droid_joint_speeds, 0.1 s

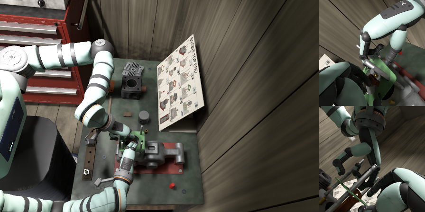R joints 43 6 7 108 100 -96 -9, 522 -33 993, 22 67 -71, 22 67 71, 11, tips 12 22 105, 13 55 105, 6 37 62. L joints 99 40 -67 115 99 -120 135, 483 3 983, 1 -1 -100, -100 -1 -1, 16, tips 14 -19 91, 14 -59 91, 5 -37 62. Torso joints 188. Base. Camera 512 -331 1797, 12 51 -85, 99 -2 13

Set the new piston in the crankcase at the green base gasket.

[0.00, 0.00, 0.00, 0.00, 0.00, 0.00, 0.00, 0.87, 0.000, 0.000, 0.000, 0.000, 0.000, 0.000, 0.000, 0.000, 0.000, 0.08, 0.04, 0.02, 0.00, 0.10, -0.01, -0.01, 0.80, 0.000, 0.000, 0.000, 0.000, 0.000, 0.000, 0.000, 0.000, 0.000, 0.000, 0.000, 0.000, 0.00]
